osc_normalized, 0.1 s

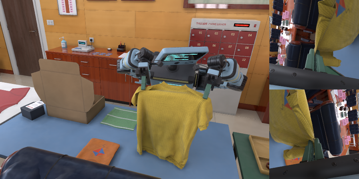R 730 -67 1151, 77 18 -61, 62 -1 79, 5. L 728 227 1151, 78 -17 -60, -61 0 -79, 3. Base. Camera 1572 163 1536, -87 -28 -41, -32 95 1

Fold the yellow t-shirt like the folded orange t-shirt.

[-0.070, -0.001, -0.057, -0.015, 0.073, 0.002, 0.88, -0.070, 0.003, -0.056, 0.001, 0.080, 0.001, 1.00, 0.000, 0.000, 0.000]
